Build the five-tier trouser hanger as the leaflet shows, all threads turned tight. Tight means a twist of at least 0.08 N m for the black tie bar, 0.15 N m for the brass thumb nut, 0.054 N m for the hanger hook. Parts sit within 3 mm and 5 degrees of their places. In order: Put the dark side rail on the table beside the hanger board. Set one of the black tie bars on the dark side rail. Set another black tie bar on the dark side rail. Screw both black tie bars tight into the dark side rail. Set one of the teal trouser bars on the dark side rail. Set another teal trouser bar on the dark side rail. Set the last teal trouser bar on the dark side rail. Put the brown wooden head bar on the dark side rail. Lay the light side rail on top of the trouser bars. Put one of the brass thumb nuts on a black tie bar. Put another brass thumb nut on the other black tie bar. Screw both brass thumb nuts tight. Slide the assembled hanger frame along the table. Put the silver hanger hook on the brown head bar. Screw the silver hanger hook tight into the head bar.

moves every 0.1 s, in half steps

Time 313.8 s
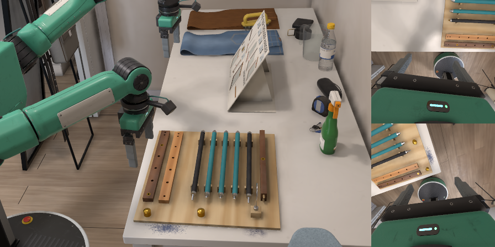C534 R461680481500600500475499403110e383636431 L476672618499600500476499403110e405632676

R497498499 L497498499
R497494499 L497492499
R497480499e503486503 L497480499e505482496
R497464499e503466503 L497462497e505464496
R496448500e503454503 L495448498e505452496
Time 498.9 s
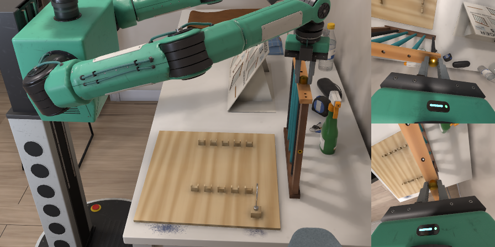C534 R572662531500600500595500469023e491611482 L579661596499600500512500599022e511631655

R498498501500506500500
hold
hold
R496498500500500500510 L497498499500502500510
hold
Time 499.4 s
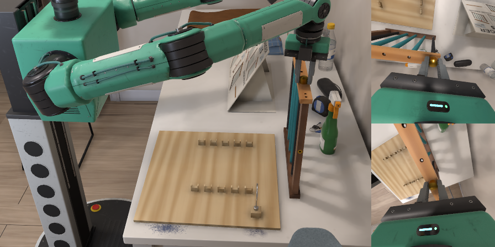C534 R572662531500600500594500467031e491611482 L579661596499600500515500599023e511631654

hold
hold
R497498499500492500500 L496498501500492500500
R497498499500454500500 L496498501500454500500e500498496
R498498501500414500500 L497498499500412500500
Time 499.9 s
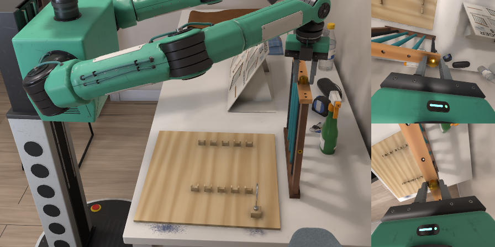C534 R572662531500600500598500480032e492611482 L579662596499600500502500600032e511631655

R498498501499392498500 L497498499500392500500e503496490
R497500499499386498500 L497498499500386500500
R496500500500386500500 L496498501500386500500
R497498499500386500500e505510507 L496498500500386500500e502500493
R498498501502388499500 L498498501501386502500
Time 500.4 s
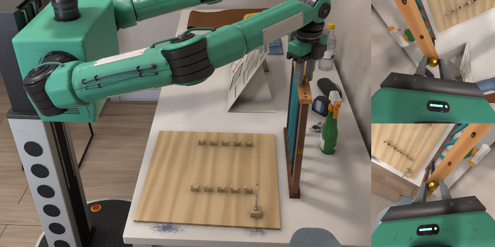C534 R572662531500600500570500572032e492614482 L579662596500600500417500555032e511631655

R496498500501386497500 L497498499500386500500
R495498498499388498500 L497498499500388500500e500500494
R497498499499392498500 L496498500500394500500
R498498501500428500500 L496498501500428500500
R497498499500474500468 L497498499500474500468
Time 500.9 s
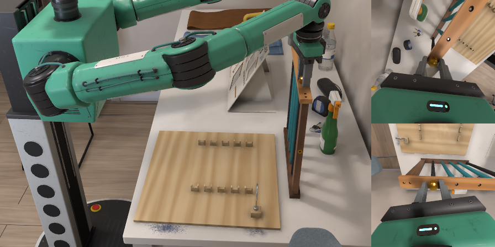C534 R572662531500600500486500599032e493617481 L579662596500600500405500468032e511631655

R496498500500532500500 L497498499500530500500
R496498500500576500500 L497498499500576500500
R497498499500598500500 L496498500500598500500e502500493
R497498499500596500500 L497498499500596500500
R497498499500560500500 L497498499500562500500
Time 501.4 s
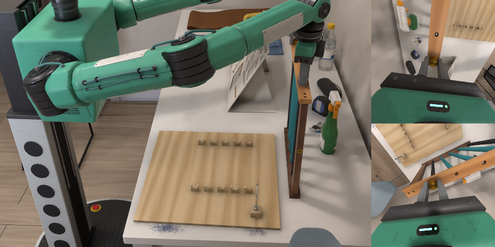C534 R572662531500600500543500590023e493615481 L579662596499600500403499525023e511631655

R497498499500524500500
hold
hold
R496498500500518500500 L496498500500518500500
R496498500500532500500 L496498500500534500500
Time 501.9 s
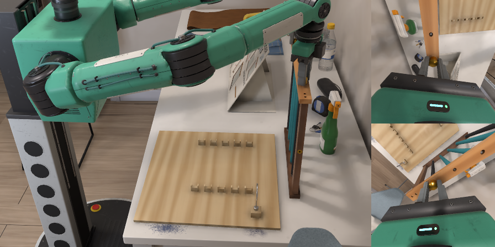C534 R572662531500600500556500583022e492615482 L579662596499600500408499539022e511631654

R497498499500526500500 L496498500500526500500
R498498501
hold
L497498499500502500500
hold
hold
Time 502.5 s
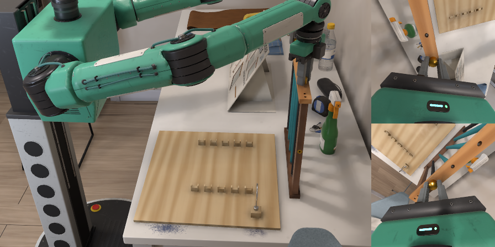C534 R572662531500600500565500576022e492615482 L579662596499600500413499549022e511631654

R496498501502516499500
R496498501502528499500
R497498499500524500500
hold
hold
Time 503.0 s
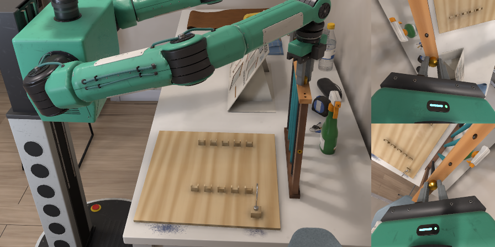C534 R572662531500600500575500567022e492615482 L579662596499600500413499549022e511631654

R498482501 L496482500
R496466500 L494466500
R486444501 L486444501e495464493
R471430503 L471434503e489448504
R438440507 L438442507e478448537
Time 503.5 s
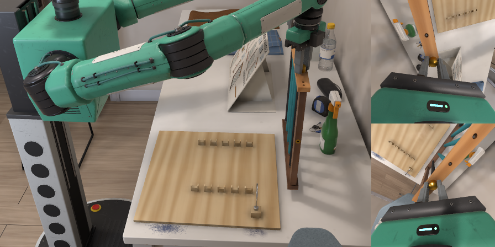C534 R569651531500600500575500566022e491610482 L575651596499600500413499549022e509624655

R407462508e468470446 L407464508e473462562
R388482509e461474433 L388482511e464464574
R381490509e462478435 L382490511e463474570
R380494510e464486441 L378496513e468490566
R380494510e465486447 L379496515e470500561
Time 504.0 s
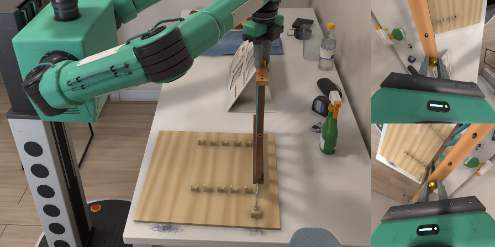C534 R540648534501600500575499566022e480603465 L547648599500600500413500549022e500616674

R380496512e466486455 L381496514e472500554
R380494510e465486460 L381496514e471500548
R380494510e467486464 L381496514e472498545
R380494510e469486469 L381496514e473498541
R380494510e470486473 L381496514e471496537
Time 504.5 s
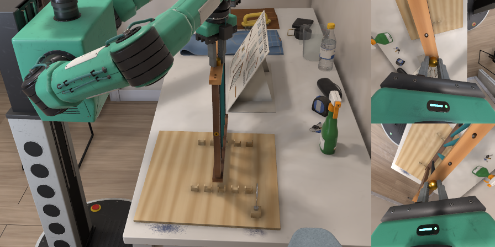C534 R509648538500600500575499566022e471598454 L516648602500600499413500549022e492615688

R381496508e470486477 L383496513e474494532
R387498507e474486482 L387500514e475494529
R395506506e478488487 L396506514e478496526
R418522504e488496492 L421524511e486506520
R445538502 L446540510e493514516
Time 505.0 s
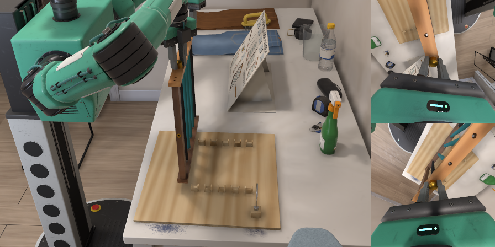C534 R484651540501600501575499566022e464594449 L490651604500600499413500549022e486614695

R471540498 L472542506
R488532496 L489532504
R494516496 L497516503
L497504503
hold
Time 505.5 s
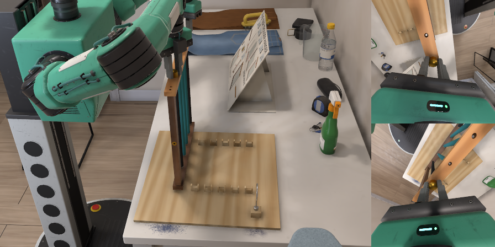C534 R481657541500600501575499566022e465596449 L488657605499600499413500549022e486616696

R496496495
hold
R498498494
R498500494 L501500502
R498504494 L499502503
R499504496 L500504504
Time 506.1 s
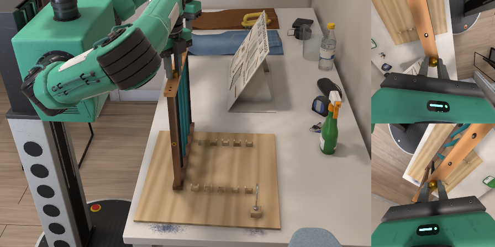C534 R481658541500600501575499566022e465597449 L488658605499600499413500550022e486617696

R499504496 L501504504
R499504496 L501504504
R498506494 L499504503
R498506494 L499504503
hold
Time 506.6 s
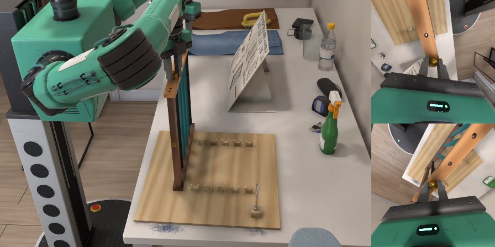C534 R481659541500600501575499566022e466597449 L488659605499600499413500550022e486617696

hold
hold
hold
hold
R498508494498500501516
hold
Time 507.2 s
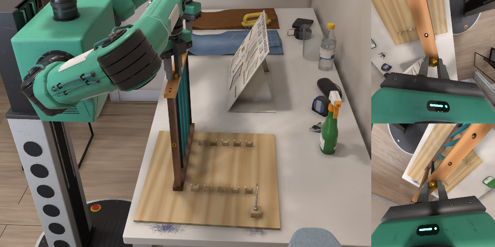C534 R481659541500600501575499566025e466597449 L488659605499600499413500549022e486617696

hold
hold
R499502496 L501502502
R499486496
R503468492
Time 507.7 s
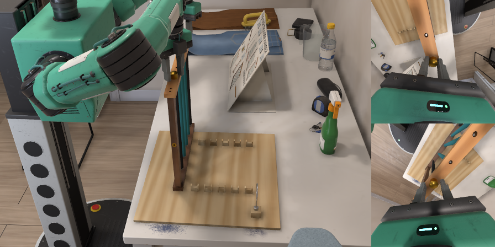C534 R481657540500600501575500566038e465597449 L488659605499600499413500550022e486617696

R517458476
R533464457500502500494
R552488430500512500500 L500504500
R567514414498522501496
R572534408498530501500
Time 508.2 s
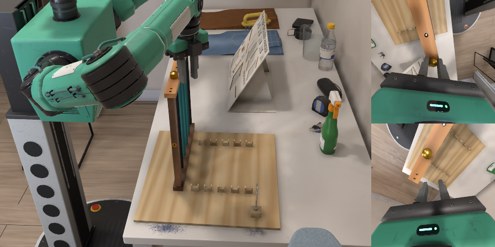C534 R494654524499600500582500558028e459601440 L488659605499600500413500549022e486617696

R573546412497534499500
R571556419499536498500e483538468
R571564428499534498500
R571574434500534500500
R567582442498534501500
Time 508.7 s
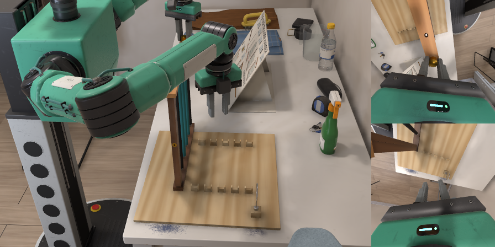C534 R513671504499600501595501530028e456612431 L488659605499600500413500549022e486617696

R566590449497532499500 L501502502
R562594456499530498500
R560598462499530498500e526538507 L498504501
R558602467499528498500
R556604474499526498500
